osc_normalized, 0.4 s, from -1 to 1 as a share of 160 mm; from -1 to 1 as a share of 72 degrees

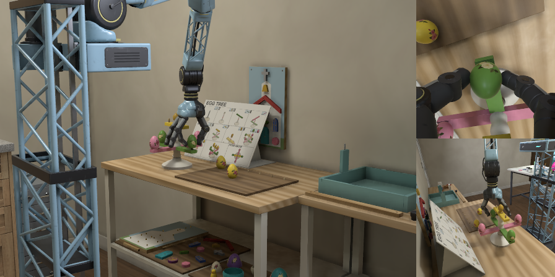R 645 361 132, 1 0 -100, -97 26 -1, 38, tips 0 -32 176, 30 101 173, 0 29 178, -30 101 173. Camera -668 -1558 527, 58 80 -16, 81 -59 -1

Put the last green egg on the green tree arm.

[0.001, 0.000, -0.057, 0.000, 0.000, 0.000, 0.70, 0.000, -0.010, 0.000, 0.000, 0.031, -0.019, 0.000, 0.014, 0.003, 0.000, 0.032, -0.020]
